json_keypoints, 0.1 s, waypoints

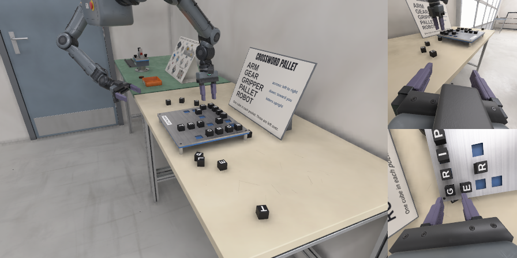R 238 -554 927, -5 -19 -98, -97 25 0, 44. L 1 -183 894, 34 -92 -18, -93 -31 -18, 94. Base. Camera -478 -1437 1324, 52 73 -45, 81 -58 -2
{"right": {"points": [243.9, -530.4, 1044.7, 269.2, -561.6, 927.3, 207.5, -545.6, 927.0]}, "left": {"points": [-40.3, -72.3, 914.8, -52.5, -200.9, 883.7, 53.9, -165.3, 903.9]}, "base": [0.0, 0.0, 0.000]}

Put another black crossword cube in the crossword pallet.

{"right": {"points": [246.8, -515.2, 1034.1, 273.2, -542.6, 915.9, 211.4, -526.6, 915.7]}, "left": {"points": [-40.0, -71.8, 914.6, -52.2, -200.4, 883.4, 54.3, -164.9, 903.7]}, "base": [-0.1, -0.4, 0.000]}
